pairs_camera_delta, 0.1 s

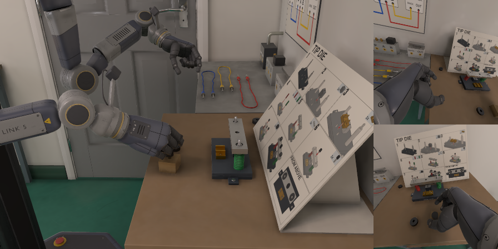R -46 39 782, 30 32 90, 92 14 -36, 28, tips 15 17 124, 15 77 126, 7 44 74, -10 40 65, -22 40 58. L 5 -177 1044, 17 92 -35, -98 12 -16, 31, tips 15 -15 124, 15 -78 125, 6 -44 74, -10 -40 66, -21 -39 60. Base. Camera 468, -3 -89 -45

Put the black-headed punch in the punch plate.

R: position x=+0 y=+5 z=+3 rotation rx=+0.3 ry=+0.0 rz=-0.1 thumb thumb_x=+0 thumb_y=+0 thumb_z=+0 index index_x=+0 index_y=+0 index_z=+0 middle middle_x=+0 middle_y=+0 middle_z=+0 ring ring_x=+0 ring_y=+0 ring_z=+0 little little_x=+0 little_y=+0 little_z=+0 | L: position x=+1 y=+0 z=+1 rotation rx=+0.0 ry=+0.0 rz=+0.0 grip=+1 thumb thumb_x=+0 thumb_y=+0 thumb_z=+0 index index_x=+0 index_y=+0 index_z=+0 middle middle_x=+0 middle_y=+0 middle_z=+0 ring ring_x=+1 ring_y=+0 ring_z=-1 little little_x=+0 little_y=-1 little_z=+0 | base forward=+0 left=+0 turn_left=+0.0
